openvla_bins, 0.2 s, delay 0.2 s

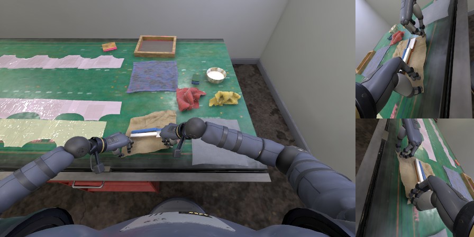R -39 115 674, 0 58 82, -88 -39 27, 0, tips 17 42 122, 25 52 126, 5 40 122, -10 43 56, -22 41 51. L -232 149 673, 6 53 85, -76 57 -30, 18, tips 15 -18 125, 23 -47 125, 6 -54 126, -10 -41 66, -21 -39 60. Base. Head 0 55. Camera 1504, 0 -57 -82

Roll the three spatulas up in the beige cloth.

128 128 128 128 128 128 0 128 128 128 128 128 128 128 128 128 128 128 128 128 128 128 129 128 128 128 128 128 14 128 123 128 129 129 127 128 127 127 128 128 128 128 128 128 128 128 128 128 128
